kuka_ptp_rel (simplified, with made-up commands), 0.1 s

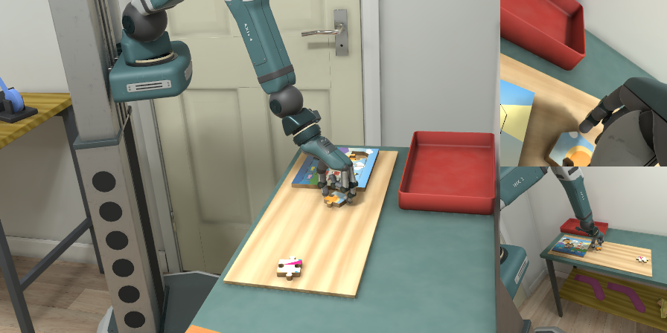R joints 45 54 104 -16 1, 479 -400 29, 2 0 -100, 69 -72 1, 33, tips 15 13 124, 15 78 125, 7 43 74. Torso joints 701. Camera 304 -1659 699, -1 91 -42, 99 -4 -10

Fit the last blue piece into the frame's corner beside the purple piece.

PTP_REL {A1 0.00, A2 0.08, A3 -0.06, A4 -0.01, A5 0.00}
GRIP(26.9)
SET_thumb({thumb_x 0.0, thumb_y 0.9, thumb_z 0.1})
